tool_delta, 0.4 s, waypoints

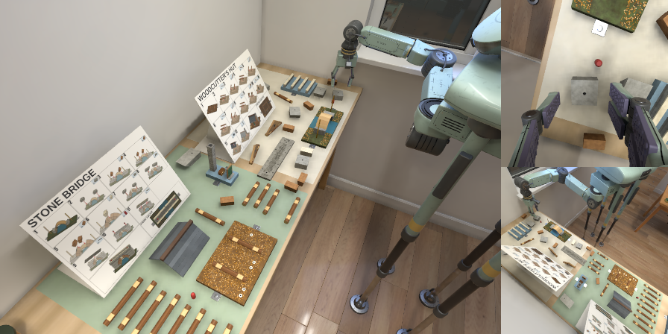R 435 794 1320, 0 100 -1, -99 1 14, 65. Base. Camera 887, 0 72 69, 100 0 0

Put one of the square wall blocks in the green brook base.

R485501518499499501500
